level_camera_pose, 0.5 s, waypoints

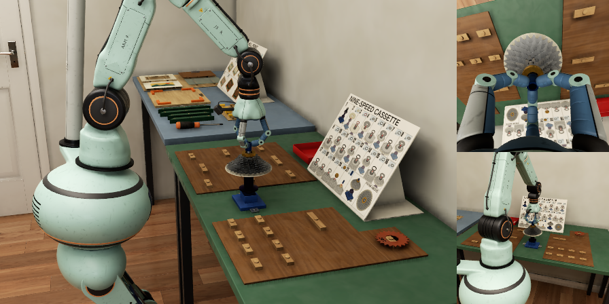R 54 541 1575, -1 100 0, 42 1 91, 13, tips 0 -15 131, 13 7 131, -13 7 132. Base. Camera 718, 0 33 94, 100 1 0
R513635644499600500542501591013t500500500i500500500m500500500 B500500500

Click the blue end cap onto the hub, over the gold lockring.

R513640644498600500542501591000t500511493i485492488m514491488
